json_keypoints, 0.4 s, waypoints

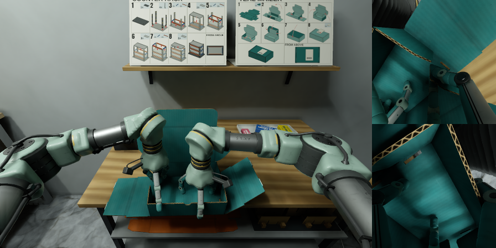R 449 -43 20, -9 1 -100, -49 87 5, 103, tips 0 -58 146, 53 30 146, -52 31 147. L 494 102 53, -1 0 -100, 30 95 -1, 71, tips 0 5 145, 99 -57 125, -9 -6 148. Base. Head 0 31. Camera 113 0 521, 86 0 -52, 0 -100 0
{"right": {"points": [460.2, -44.8, 139.5, 479.0, -97.2, 16.6, 419.1, 10.3, 23.4], "thumb": [0.0, -57.7, 146.5], "index": [53.0, 29.7, 145.9], "middle": [-52.2, 30.6, 146.6]}, "left": {"points": [495.0, 102.1, 173.0, 507.1, 145.1, 52.8, 480.0, 58.5, 53.3], "thumb": [0.0, 5.1, 145.2], "index": [98.9, -57.1, 125.3], "middle": [-8.6, -6.5, 147.9]}, "base": [0.0, 0.0, 0.000], "head": [-0.002, 0.540]}

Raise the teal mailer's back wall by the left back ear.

{"right": {"points": [462.5, -45.3, 130.2, 478.3, -99.1, 7.2, 418.5, 9.5, 14.8], "thumb": [0.0, -58.0, 146.7], "index": [51.3, 29.3, 146.3], "middle": [-53.5, 31.1, 146.8]}, "left": {"points": [493.5, 102.3, 166.2, 506.6, 138.5, 46.4, 484.0, 66.2, 46.0], "thumb": [0.0, 2.1, 142.6], "index": [95.4, -54.7, 128.7], "middle": [-0.1, 0.5, 142.9]}, "base": [-0.1, 0.4, 0.000], "head": [0.001, 0.543]}
